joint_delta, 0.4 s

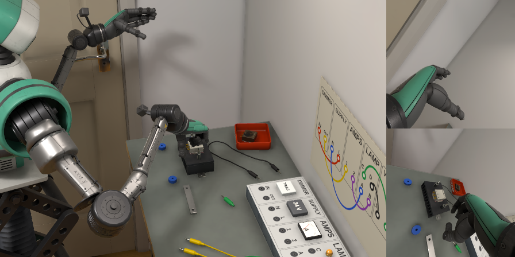R joints 23 57 -18 124 50 -73 13, 473 -237 107, 8 -9 -99, 90 43 4, 15, tips 16 24 106, 18 64 106, 6 43 73, -10 40 65, -21 39 59. L joints 14 -10 -7 138 -2 -52 67, 522 112 362, 74 -67 -8, -66 -70 -27, 96, tips 15 12 123, 21 -106 124, 4 -106 125, -13 -107 122, -28 -104 102. Torso joints 282. Camera -300 -1540 1242, 42 70 -57, 86 -51 0

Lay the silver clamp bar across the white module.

R425531562546438457679502t501501500i499505502m500500502r500500501l500500501 L500500500500499500500500
